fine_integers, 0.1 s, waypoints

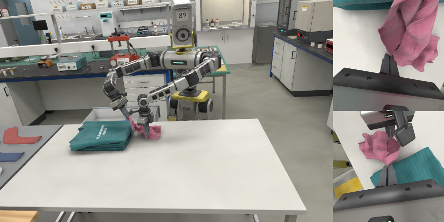R 513 -171 942, -5 43 -90, 99 12 0, 2. L 525 -34 858, 0 -1 -100, -100 -5 0, 1. Base. Camera 1541 699 1571, -78 -45 -42, -46 88 -8
51290,-17121,94150,-18365,-20780,-4256,237,52463,-3371,85822,22714,-21640,78,123,0,0,0

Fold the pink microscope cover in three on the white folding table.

50232,-16954,95485,-19458,-20603,-3941,0,52574,-605,91310,21319,-23040,-41,0,53,0,0
